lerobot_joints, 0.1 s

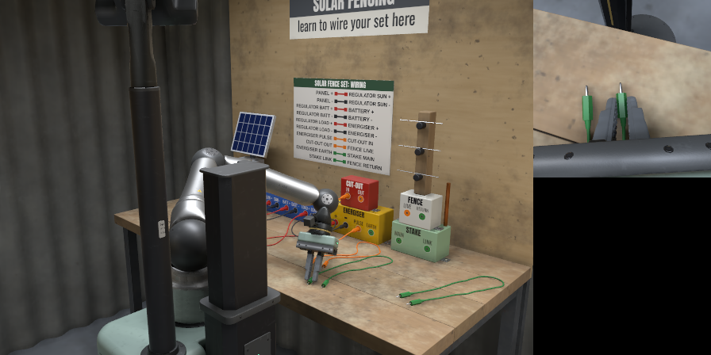R joints 38 72 -75 109 49 81 114, 19 -386 16, -18 47 -87, 94 35 0, 12. Torso joints 486. Base. Camera -844 588 630, 71 -66 -24, -68 -73 -1
{"j1.pos": 37.7, "j2.pos": 72.4, "j3.pos": -75.0, "j4.pos": 109.1, "j5.pos": 48.5, "j6.pos": 81.4, "j7.pos": 114.1, "grip.pos": 10, "t1.pos": 485.6, "forward.pos": 0.0, "left.pos": 0.0, "turn_left.pos": 0.0}

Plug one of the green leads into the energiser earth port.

{"j1.pos": 37.6, "j2.pos": 72.1, "j3.pos": -75.4, "j4.pos": 109.2, "j5.pos": 48.2, "j6.pos": 81.6, "j7.pos": 114.1, "grip.pos": 0, "t1.pos": 485.7, "forward.pos": 0.1, "left.pos": 0.0, "turn_left.pos": 0.0}
